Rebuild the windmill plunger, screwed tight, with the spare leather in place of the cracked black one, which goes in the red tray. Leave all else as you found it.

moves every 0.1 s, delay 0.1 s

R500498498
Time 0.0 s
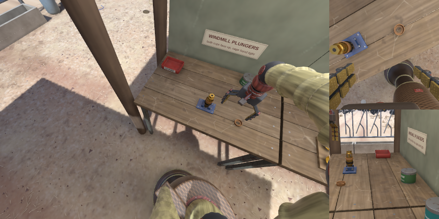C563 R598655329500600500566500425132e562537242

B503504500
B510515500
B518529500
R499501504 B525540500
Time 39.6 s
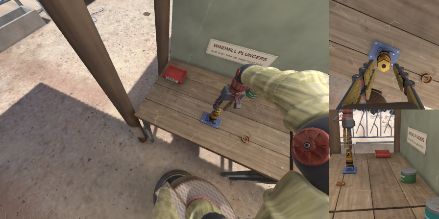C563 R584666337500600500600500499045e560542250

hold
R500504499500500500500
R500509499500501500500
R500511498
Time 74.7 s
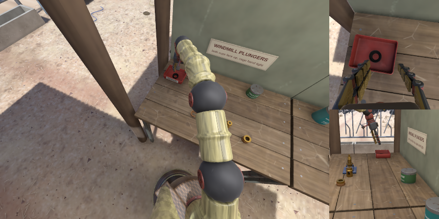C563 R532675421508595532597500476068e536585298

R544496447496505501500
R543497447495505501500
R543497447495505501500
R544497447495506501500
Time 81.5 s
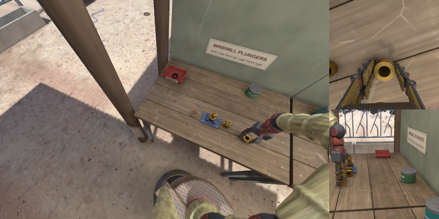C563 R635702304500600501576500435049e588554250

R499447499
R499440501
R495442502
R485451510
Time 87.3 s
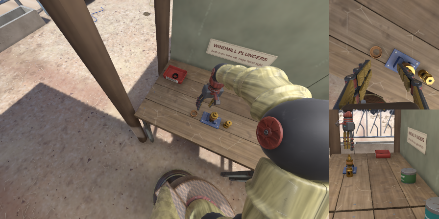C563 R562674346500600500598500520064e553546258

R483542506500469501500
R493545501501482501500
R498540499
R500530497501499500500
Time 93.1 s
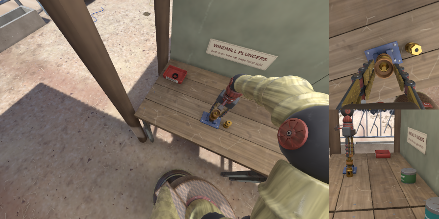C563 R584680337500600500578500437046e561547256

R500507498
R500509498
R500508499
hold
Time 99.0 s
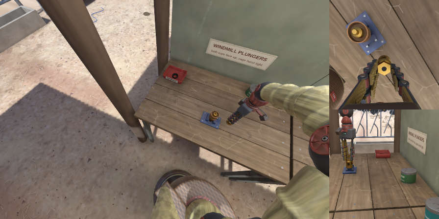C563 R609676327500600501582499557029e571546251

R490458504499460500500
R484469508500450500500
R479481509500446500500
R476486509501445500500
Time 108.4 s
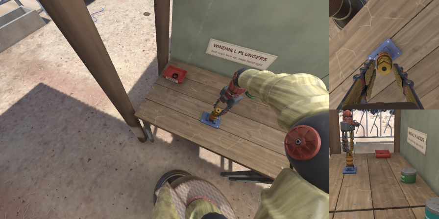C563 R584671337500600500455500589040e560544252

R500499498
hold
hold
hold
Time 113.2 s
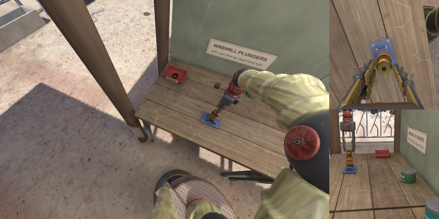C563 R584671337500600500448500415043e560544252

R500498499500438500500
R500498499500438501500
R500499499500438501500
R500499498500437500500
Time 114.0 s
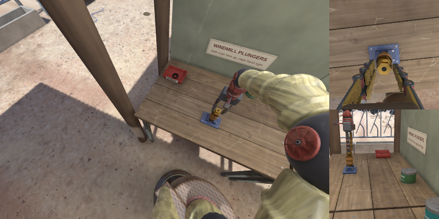C563 R584671337500600500593500463043e560544252

R500498499500438500500
R500498499500438500500
R499498498500438500500
R499498498501438501500
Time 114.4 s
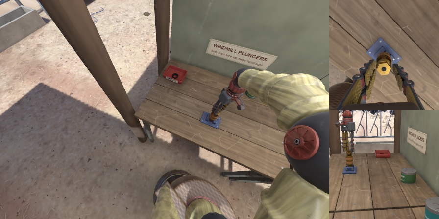C563 R584671337500600500588500547043e560545252

R500499498501438501500
R501499498500438500500
R500498499500437500500
R499498499500437500500
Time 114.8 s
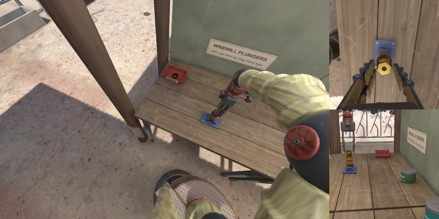C563 R584671337500600500521500598043e560545252

R500498499501442500460
R500498498501462500460
R500498498500484500460
hold
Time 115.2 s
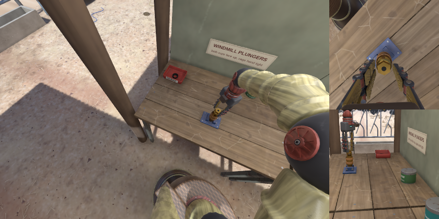C563 R584671337500600500455500589043e560545252

hold
R500498499500501500460
R500498498501501500464
Re503497507
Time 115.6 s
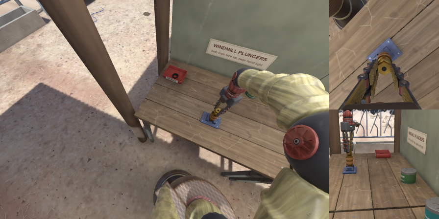C563 R584671337500600500456501590030e560545253

hold
hold
R500498499500504501500
R500498499500524500500
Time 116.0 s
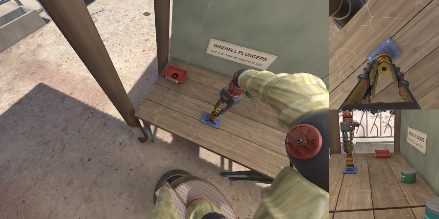C563 R584671337500600500456500590029e560544253

R500498499500546500500
R500498499500559500500
R500498499500562500500
R500498499500562500500
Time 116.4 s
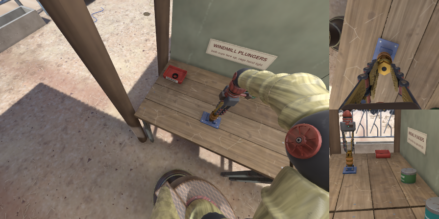C563 R584671337500600500518500598029e560544253

R500498499500562500500
R500498499500563500500
R500498499500563500500
R500498499499562500500
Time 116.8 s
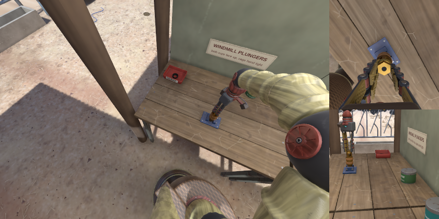C563 R584671337500600500587500549029e560544253

R500498499499562500500
R500498499499562500500
R500498499500563500500
R500498499500563500500
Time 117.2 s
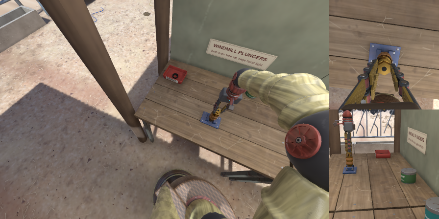C563 R584671337500600500594500466029e560544253

R500498499500562500500
R500498499499562500500
R500498499499562500500
R500498499499562500500
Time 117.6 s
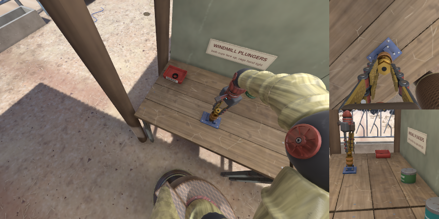C563 R584671338500600500534500406029e560544253

R500498499499562500500
R500498499499563500500
R500498499499563500500
R500498499499562500500
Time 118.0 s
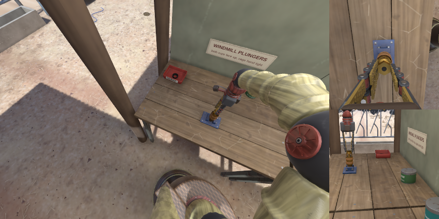C563 R584672338500600501449501414029e560544253

R500498498499562500500
R500498498499562500500
R500498498499559500500
R500498498499538500500
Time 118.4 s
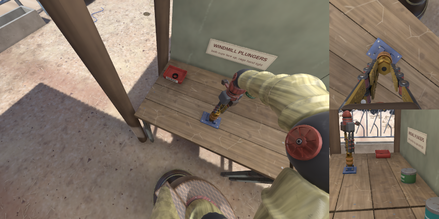C563 R584672337500600501402501483029e560544252

R500498499499516500500
hold
hold
R500498498499500501514
hold
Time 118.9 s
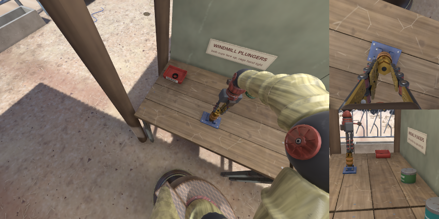C563 R584672338501600501400500507029e560544253

hold
hold
hold
hold
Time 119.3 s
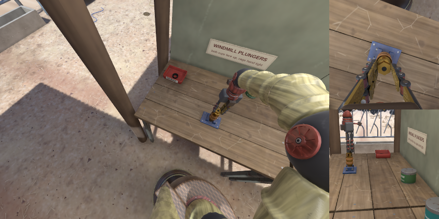C563 R584672337500600500400500507037e560544253

R499498499500496500500
R500498499500475500500
R500498499501453500500
R500498498501441500500
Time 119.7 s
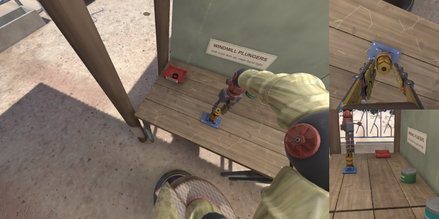C563 R584672337500600500400500494043e560544253

R500498498500438500500
R500498498500438500500
R500498499500438501500
R500498499500438501500
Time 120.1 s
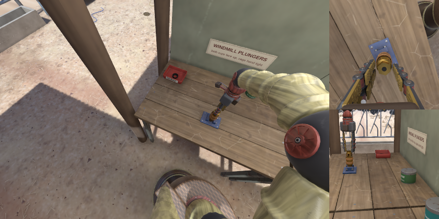C563 R584671337500600500438500421043e560544253

R500498498501437500500
R500498498501437500500
R499498498500438500500
R500498499500438500500
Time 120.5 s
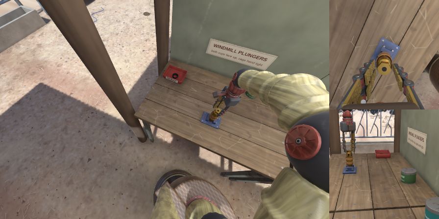C563 R584671337500600500521500402043e560544252

R500499499500438500500
R500498499500438501500
R500498498500438501500
R500498498501438500500
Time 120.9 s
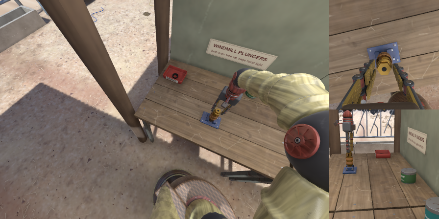C563 R584671337500600500588500453043e560544253

R500499498501438500500
R499498498500438500500
R500498499500438500500
R500498499501437500500
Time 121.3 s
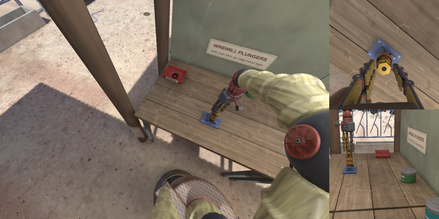C563 R584671337500600500593500537043e560544253

R500499499501437501500
R500498498500438500500
R500498498500438500500
R500498499500438500500
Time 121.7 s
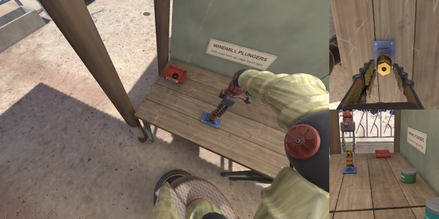C563 R584672337500600500531500595043e560544253

R500498499501442500460
R500498498501462500460
R499498498500484500460
hold
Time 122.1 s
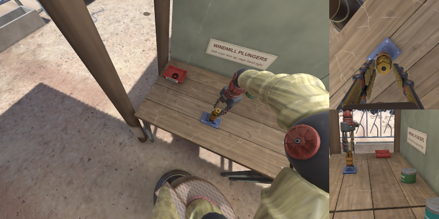C563 R584671337500600500458500591043e560544252

R500499499500500500460
R500499498500501500464
R500498499
hold
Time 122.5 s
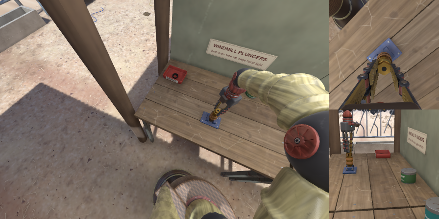C563 R584671337500600500455500590030e560544253

hold
hold
R500498499500504500500
R500498499500524500500
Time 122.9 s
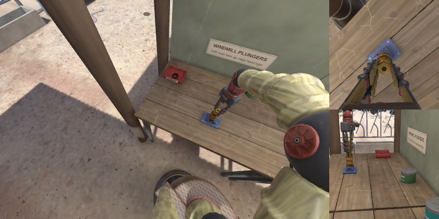C563 R584671337500600500456500590029e560545253

R500498499500546500500
R500498499500559500500
R500498499500562500500
R500498499500563500500
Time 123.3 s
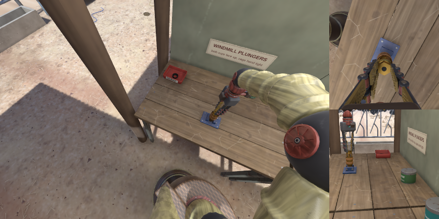C563 R584671337500600500507500600029e560545253

R500498499500562499500
R500498499500562499500
R500498499500562500500
R500498499500563500500
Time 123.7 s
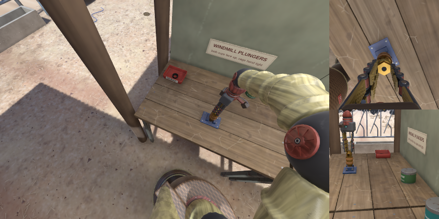C563 R584672338500600500581500559029e560544253

R500498499499563500500
R500498499499562500500
R500498499499562500500
R500498499500562500500
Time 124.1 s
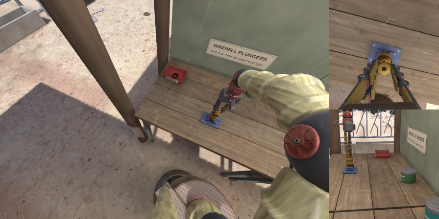C563 R584672338500600500597500476029e560545253

R500498499500562500500
R500498499500562500500
R500498499499563500500
R500498499499563500500
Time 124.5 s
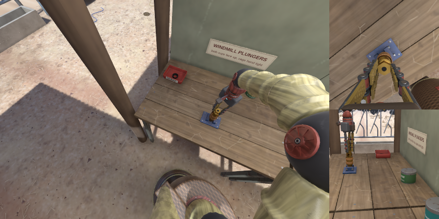C563 R584672338500600501544501410029e560545253

R500498499499562500500
R500498499499562500500
R500498499499562500500
R500498499499563500500
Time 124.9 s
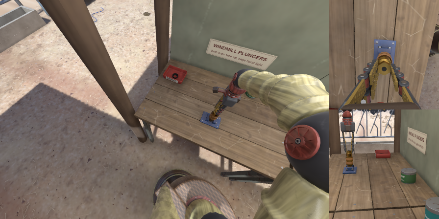C563 R584672338500600501459501409029e560545253

R500498499499563500500
R500498499499562500500
R500498499499558500500
R500498499499538500500
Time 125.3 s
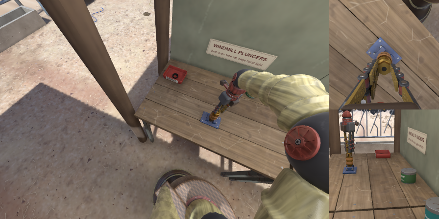C563 R584672338500600501404501473029e560544253

R500498499499516501500
hold
hold
R500498499500499500514
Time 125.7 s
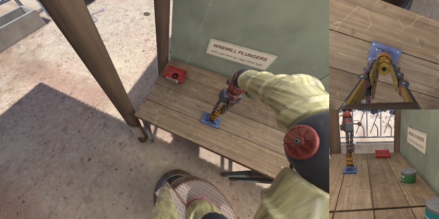C563 R584672338500600500400500507029e560545253

Re503499508
hold
hold
hold
hold
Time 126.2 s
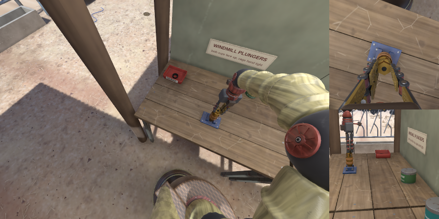C563 R584672338500600501400500506031e560544253

hold
hold
R499498498500496500500
R499498498500477500500
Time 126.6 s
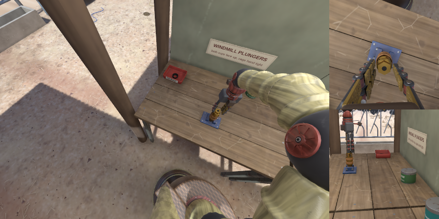C563 R584672337500600500400500506043e560544253

R500499498500456500500
R500499498500443501500
R500499498500440501500
R500498499500440500500
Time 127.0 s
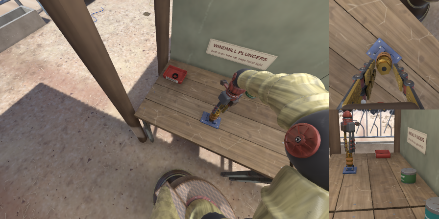C563 R584672337500600500410500457043e560544253

R500498498501441500500
R500498498501441500500
R500498498500440500500
R500498499500440500500
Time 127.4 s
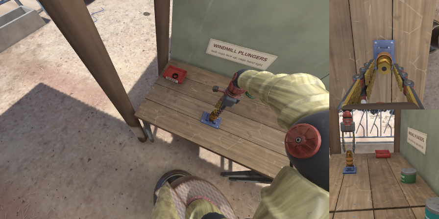C563 R584672337500600500472500404043e560544253

R500498499500440501500
R500498498500440501500
R500498498500440500500
R500498498501441500500
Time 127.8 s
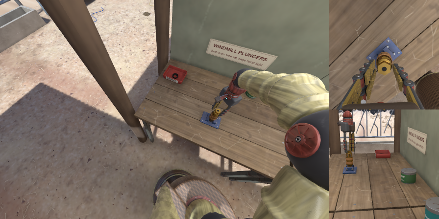C563 R584672337500600500553500415043e561544253

R500498499501441500500
R500499499500440500500
R500499499500440500500
R500499498500440500500
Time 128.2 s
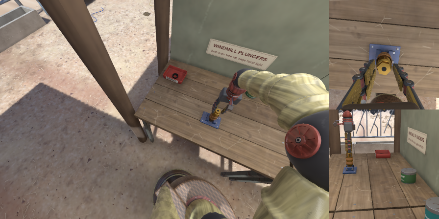C563 R584672338500600500598500482043e560544253

R500498498501440500500
R499498498501440500500
R499498499500445500460
R500498499500464500460
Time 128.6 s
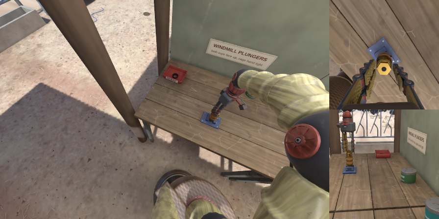C563 R584672337500600500572500569043e560544253

R500498499500485500460
hold
hold
R500498498500500500460
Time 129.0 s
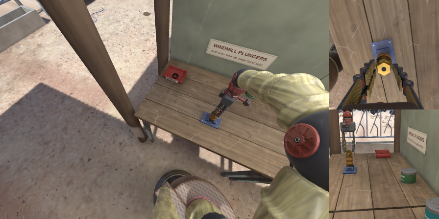C563 R584672337500600500555500583036e560544253

hold
hold
hold
hold
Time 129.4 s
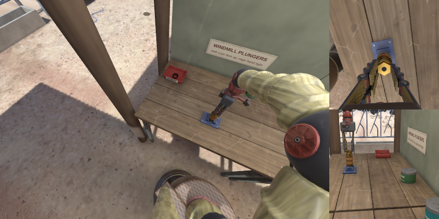C563 R584672337500600500555500583029e560544253

R500498498500504500500
R500499499500522500500
R500499499500542500500
R500499498500554500500
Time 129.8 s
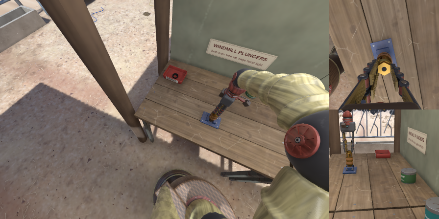C563 R584672337500600500564500577029e560544253

R500499498500556500500
R500499498500556500500
R500499498500556500500
R500499498500557500500
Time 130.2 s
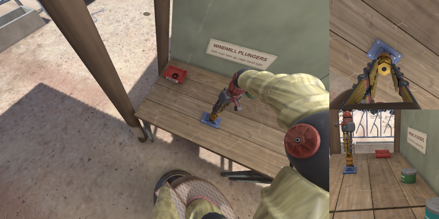C563 R584672337500600500599500511029e560544253

R500499498499557500500
R500499498499556500500
R500498498499556500500
R500498498499556500500
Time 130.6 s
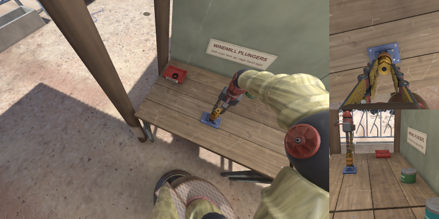C563 R584672337500600501578500437029e560544253

R500498498499557500500
R500498499499557500500
R499498499499556500500
R499498499499556500500
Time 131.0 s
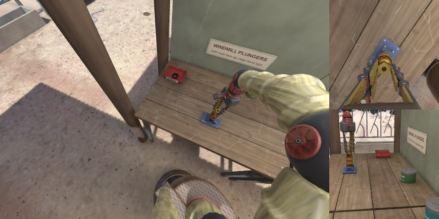C563 R584672337500600501510501400029e560544252

R499498499499554500500
R500498499499545500500
R500498499499534500500
R500498499499528500500
